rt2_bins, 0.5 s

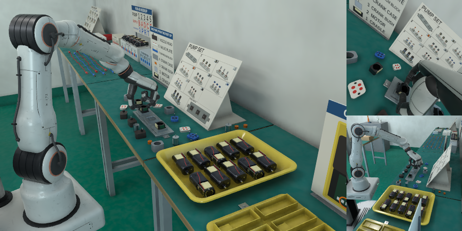R 583 217 29, -4 -1 -100, 96 -27 -3, 14, tips 24 41 154, 25 90 156, 9 64 89, -15 61 80, -31 60 72. Base. Camera -145 -846 585, 59 69 -42, 76 -65 -2

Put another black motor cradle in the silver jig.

0 127 127 124 128 128 128 255 128 128 128 128 128 128 128 128 128 128 128 128 128 128 128 128 128 128
